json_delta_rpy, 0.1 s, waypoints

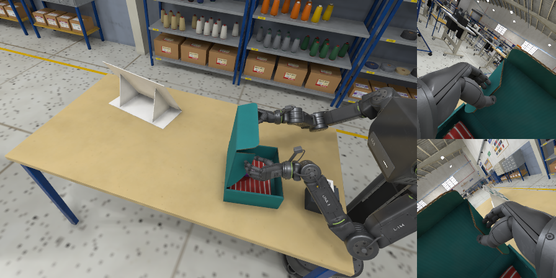R 640 -113 260, 75 62 -22, 64 -77 0, 25, tips 12 21 104, 18 60 105, 4 57 105, -11 59 102, -23 60 92. L 640 108 259, 75 -63 -22, -64 -77 0, 25, tips 12 -21 104, 18 -59 106, 3 -57 105, -10 -59 102, -23 -60 91. Base. Camera 788 648 906, 2 -70 -72, -99 -10 7

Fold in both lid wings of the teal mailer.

{"right": {"position": {"x": -9.6, "y": -23.6, "z": 0.9}, "rotation": {"roll": -1.5, "pitch": 1.7, "yaw": 6.6}, "grip": 0.61, "thumb": {"thumb_x": 0.0, "thumb_y": -14.7, "thumb_z": 0.0}, "index": {"index_x": -0.2, "index_y": 12.1, "index_z": -0.1}, "middle": {"middle_x": 0.0, "middle_y": 15.0, "middle_z": -0.4}, "ring": {"ring_x": 0.0, "ring_y": 11.8, "ring_z": 0.0}, "little": {"little_x": 0.0, "little_y": 14.9, "little_z": 0.0}}, "left": {"position": {"x": -8.8, "y": 23.6, "z": 0.6}, "rotation": {"roll": 1.9, "pitch": 1.9, "yaw": -6.6}, "grip": 0.59, "thumb": {"thumb_x": 0.0, "thumb_y": 14.5, "thumb_z": 0.0}, "index": {"index_x": 0.0, "index_y": -10.8, "index_z": -1.1}, "middle": {"middle_x": 0.0, "middle_y": -14.9, "middle_z": 0.0}, "ring": {"ring_x": 0.0, "ring_y": -13.6, "ring_z": 0.0}, "little": {"little_x": 0.0, "little_y": -13.7, "little_z": 0.0}}, "base": {"forward": 0.1, "left": -0.4, "turn_left": 0.0}}
